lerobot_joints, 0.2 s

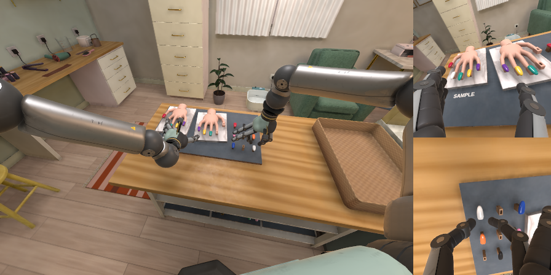R joints 108 51 -117 93 -71 13 63, 569 -328 891, 4 10 -99, 37 92 11, 22, tips 0 -21 145, 23 102 130, 0 19 147, -23 101 131. L joints 106 13 -133 108 -22 -59 -139, 666 -7 928, 88 -23 -41, -37 -87 -32, 126, tips 0 75 144, 23 -74 147, 0 -74 147, -23 -74 147. Torso joints 686. Camera 135 -17 1415, 69 -14 -71, -19 -98 0
{"right_j1.pos": 107.6, "right_j2.pos": 50.8, "right_j3.pos": -117.0, "right_j4.pos": 92.5, "right_j5.pos": -70.6, "right_j6.pos": 12.7, "right_j7.pos": 63.2, "right_grip.pos": 17, "right_thumb_x.pos": 0.0, "right_thumb_y.pos": -20.7, "right_thumb_z.pos": 144.5, "right_index_x.pos": 23.0, "right_index_y.pos": 102.2, "right_index_z.pos": 129.5, "right_middle_x.pos": 0.0, "right_middle_y.pos": 18.8, "right_middle_z.pos": 146.9, "right_ring_x.pos": -23.0, "right_ring_y.pos": 100.7, "right_ring_z.pos": 130.9, "left_j1.pos": 106.1, "left_j2.pos": 13.3, "left_j3.pos": -132.6, "left_j4.pos": 107.7, "left_j5.pos": -22.4, "left_j6.pos": -58.5, "left_j7.pos": -139.2, "left_grip.pos": 100, "left_thumb_x.pos": 0.0, "left_thumb_y.pos": 75.2, "left_thumb_z.pos": 144.5, "left_index_x.pos": 23.0, "left_index_y.pos": -74.0, "left_index_z.pos": 146.6, "left_middle_x.pos": 0.0, "left_middle_y.pos": -74.0, "left_middle_z.pos": 146.6, "left_ring_x.pos": -23.0, "left_ring_y.pos": -74.0, "left_ring_z.pos": 146.6, "t1.pos": 686.3}

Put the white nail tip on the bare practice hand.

{"right_j1.pos": 106.2, "right_j2.pos": 50.9, "right_j3.pos": -117.1, "right_j4.pos": 92.5, "right_j5.pos": -69.4, "right_j6.pos": 11.9, "right_j7.pos": 62.7, "right_grip.pos": 17, "right_thumb_x.pos": 0.0, "right_thumb_y.pos": -20.4, "right_thumb_z.pos": 144.4, "right_index_x.pos": 23.0, "right_index_y.pos": 102.3, "right_index_z.pos": 129.4, "right_middle_x.pos": 0.0, "right_middle_y.pos": 18.7, "right_middle_z.pos": 146.9, "right_ring_x.pos": -23.0, "right_ring_y.pos": 102.7, "right_ring_z.pos": 129.3, "left_j1.pos": 106.1, "left_j2.pos": 13.3, "left_j3.pos": -132.6, "left_j4.pos": 107.7, "left_j5.pos": -22.4, "left_j6.pos": -58.5, "left_j7.pos": -139.2, "left_grip.pos": 100, "left_thumb_x.pos": 0.0, "left_thumb_y.pos": 75.2, "left_thumb_z.pos": 144.4, "left_index_x.pos": 23.0, "left_index_y.pos": -74.0, "left_index_z.pos": 146.6, "left_middle_x.pos": 0.0, "left_middle_y.pos": -74.0, "left_middle_z.pos": 146.6, "left_ring_x.pos": -23.0, "left_ring_y.pos": -74.0, "left_ring_z.pos": 146.6, "t1.pos": 686.3}
